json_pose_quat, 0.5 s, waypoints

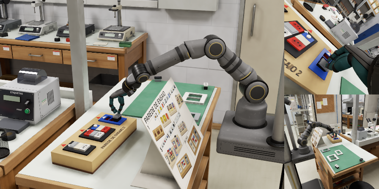R 612 195 105, 2 1 -100, 99 -10 2, 5, tips 13 31 104, 18 48 104, 3 49 105. Base. Camera 19 1576 793, 30 -88 -38, -95 -32 0
{"arm": {"position": [0.612, 0.195, 0.105], "rotation": [0.004, 0.742, 0.671, 0.008], "gripper": 0.005, "thumb": [0.013, 0.031, 0.104], "index": [0.018, 0.048, 0.104], "middle": [0.003, 0.049, 0.105]}, "base": [0.000, 0.000, 0.000]}

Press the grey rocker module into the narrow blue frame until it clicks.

{"arm": {"position": [0.611, 0.195, 0.095], "rotation": [0.003, 0.741, 0.671, 0.010], "gripper": 0.000, "thumb": [0.013, 0.036, 0.103], "index": [0.017, 0.045, 0.104], "middle": [0.003, 0.047, 0.103]}}
